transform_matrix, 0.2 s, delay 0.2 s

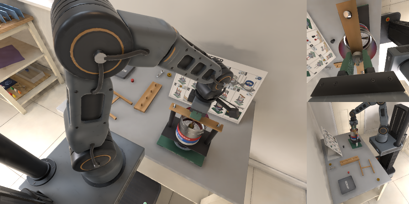R 347 -233 263, 0 0 -100, -100 3 0, 25. Base. Camera -36 -217 741, 57 25 -78, 45 -89 5
matrix: -0.026 -1.000 -0.001 0.347 -1.000 0.026 0.003 -0.233 -0.003 0.001 -1.000 0.263; gripper: 0.025
base: 0.000 0.000 0.000

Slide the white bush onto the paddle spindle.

matrix: -0.026 -1.000 -0.001 0.347 -1.000 0.026 0.003 -0.233 -0.003 0.001 -1.000 0.252; gripper: 0.001
